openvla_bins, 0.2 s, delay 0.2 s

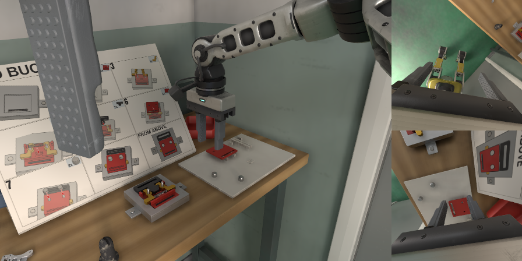R 35 23 676, 2 91 42, -67 -30 68, 47. L -79 22 75, 3 90 43, 45 -39 80, 110. Camera 369, -3 -91 -42

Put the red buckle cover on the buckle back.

132 135 135 128 128 128 109 128 128 128 128 128 128 255
